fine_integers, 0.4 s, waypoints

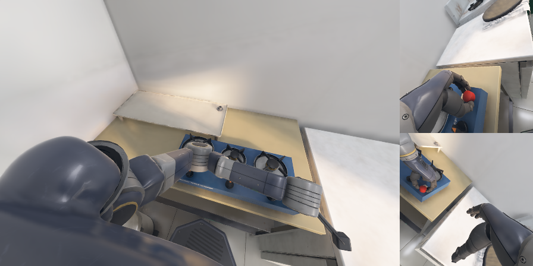R 318 -451 225, 0 0 -100, 94 34 0, 96, tips 15 -12 123, 21 106 124, 4 106 125, -13 107 122, -28 104 102. L 364 -210 83, 0 0 -100, -79 61 0, 25, tips 15 -27 124, 23 -67 125, 6 -68 125, -10 -40 66, -21 -39 59. Base. Head 28 50. Camera 100 33 610, 57 30 -77, 47 -88 0
31840,-45124,22453,17999,25732,-39,9600,1495,-1205,12306,2111,10565,12424,395,10633,12532,-1254,10668,12163,-2815,10436,10223,36431,-21001,8268,-13867,28178,-75,2542,1490,-2701,12421,2325,-6687,12510,629,-6800,12498,-991,-4042,6563,-2104,-3929,5943,0,0,0,4901,8733

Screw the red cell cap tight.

31875,-45043,22478,17993,25725,-61,9600,1492,-1200,12307,2112,10562,12425,393,10631,12533,-1256,10666,12164,-2816,10434,10224,36503,-20899,8237,-14023,28076,-27,803,1594,-3747,12157,2348,-6256,12441,635,-6303,12328,-991,-4042,6364,-2104,-3929,5743,3,0,1,4871,8729
